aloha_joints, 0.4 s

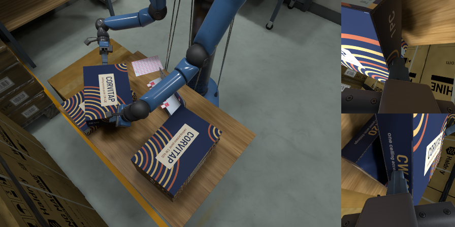R joints 51 -9 91 58 -87 155, 406 -320 797, 65 54 -53, 19 56 81, 0. L joints -13 27 55 41 -60 130, 631 -38 806, 26 -64 -72, 78 58 -24, 0. Torso joints 695. Base. Camera 850 471 1694, -40 -31 -86, -59 80 -1
[-0.219, 0.464, 0.958, 0.721, -1.048, 2.274, 0.00, 0.898, -0.159, 1.596, 1.014, -1.520, 2.697, 0.00, 0.695, 0.000, 0.000, 0.000]

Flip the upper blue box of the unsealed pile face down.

[-0.106, 0.412, 0.983, 1.100, -1.141, 1.927, 0.00, 0.908, -0.153, 1.589, 1.188, -1.540, 2.419, 0.00, 0.695, 0.000, 0.000, 0.000]
